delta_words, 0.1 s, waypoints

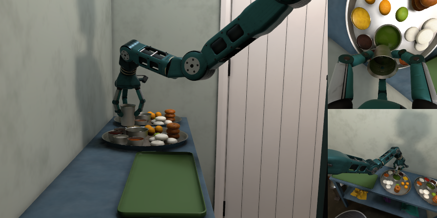R -137 208 1286, -1 100 4, 30 4 -95, 48, tips 0 -32 152, 29 16 152, -27 16 152. Base. Camera 323, 0 15 99, 100 -1 0

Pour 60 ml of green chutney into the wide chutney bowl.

R left 39 down 11 near 98 tipnear 2 ccw 6 tipright 1 close 15t500515495i480488492m520488492 B501500500
